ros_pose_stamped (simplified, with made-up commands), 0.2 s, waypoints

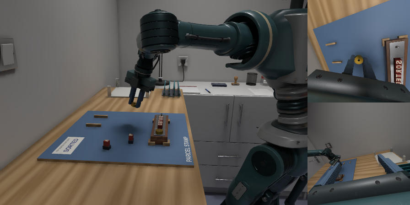R 399 -3 318, 49 87 -7, 87 -49 -4, 110. L 344 455 98, 22 17 -96, -83 -49 -28, 24. Base. Camera -451 830 363, 83 -48 -29, -50 -87 1
right_pose: {position: {x: 0.3994, y: -0.0025, z: 0.3178}, orientation: {x: -0.639, y: -0.355, z: -0.582, w: 0.356}}
right_gripper: {position: 0.1100}
left_pose: {position: {x: 0.3442, y: 0.4553, z: 0.0985}, orientation: {x: -0.861, y: 0.489, z: -0.056, w: 0.131}}
left_gripper: {position: 0.0243}
base: {forward: 0.0000, left: 0.0000, turn_left: 0.000}

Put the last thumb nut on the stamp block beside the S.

right_pose: {position: {x: 0.3996, y: -0.0025, z: 0.3177}, orientation: {x: -0.639, y: -0.355, z: -0.582, w: 0.356}}
left_pose: {position: {x: 0.3342, y: 0.4380, z: 0.0985}, orientation: {x: -0.899, y: 0.423, z: -0.055, w: 0.106}}
left_gripper: {position: 0.0210}
base: {forward: 0.0003, left: 0.0003, turn_left: -0.001}
